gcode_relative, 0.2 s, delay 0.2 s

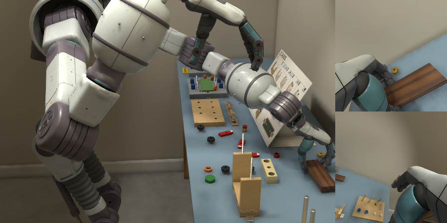R 470 -602 1352, 1 1 -100, 96 -26 1, 119, tips 21 -14 152, 30 130 154, 6 130 155. L 841 -247 833, 0 1 -100, -99 -13 0, 50, tips 21 -22 153, 34 -92 154, 9 -93 154. Base. Camera 331 -1613 1696, 0 91 -42, 100 -2 -3

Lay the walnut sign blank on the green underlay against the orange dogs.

T2 G91 G1 X-32.6 Y26.6 Z16.9 A0.1 B-0.4 C-0.6 S35.7
